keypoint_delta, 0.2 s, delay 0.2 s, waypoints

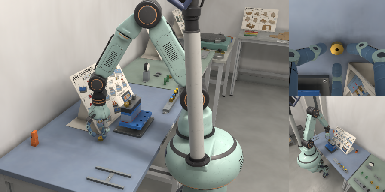R -174 729 1203, 1 100 1, -64 0 77, 39, tips 0 -28 147, 23 14 146, -24 14 147. Base. Camera 768, 1 41 91, 100 -3 0

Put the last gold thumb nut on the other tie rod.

R500499500497500504502500497i500500500m500500500 B500499500
